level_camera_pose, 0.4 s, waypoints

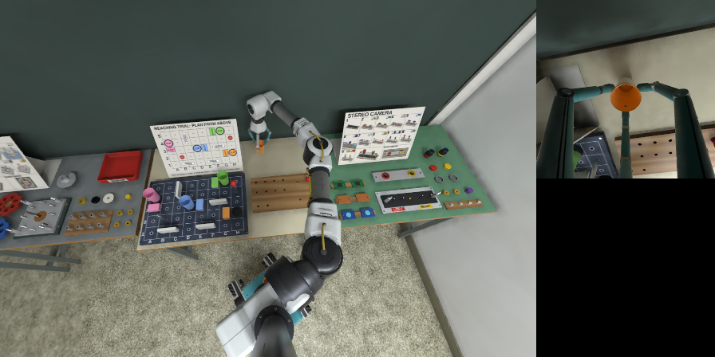R -52 958 718, 0 100 0, 83 0 -56, 47, tips 0 -30 199, 26 15 199, -26 15 199. Base. Head -36 62. Camera 1031, 0 89 46, 100 0 0
R487740429500600500583500444047t500500500i500500500m500500500 B500500500 E500500

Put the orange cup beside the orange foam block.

R482706420500600500589500454032t500509498i486491496m513493496 E501500
